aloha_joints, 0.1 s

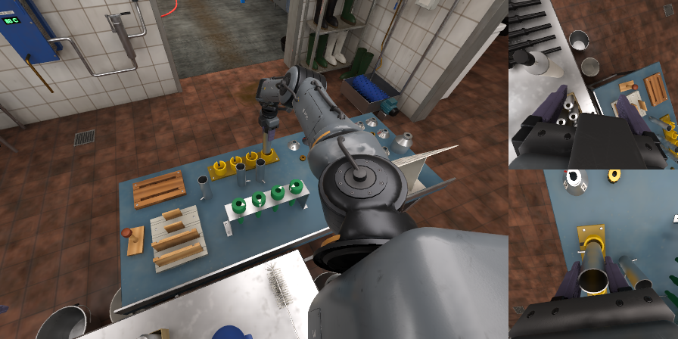R joints 70 79 -139 40 -31 42 44, 198 -839 177, 0 0 -100, -55 84 1, 43. L joints 45 -15 -18 77 7 -98 14, 667 -1 425, 40 -14 -90, -7 -99 12, 94. Torso joints 631. Base. Head -83 54. Camera 169 -73 935, 7 -59 -80, -99 -12 0
[0.778, -0.255, -0.316, 1.340, 0.129, -1.712, 0.239, 1.00, 1.226, 1.379, -2.418, 0.690, -0.535, 0.741, 0.766, 0.45, 0.631, 0.000, 0.000, 0.000, -1.447, 0.935]

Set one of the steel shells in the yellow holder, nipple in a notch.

[0.778, -0.255, -0.316, 1.340, 0.129, -1.711, 0.239, 1.00, 1.219, 1.376, -2.420, 0.688, -0.525, 0.744, 0.761, 0.30, 0.631, 0.000, 0.000, 0.000, -1.447, 0.935]
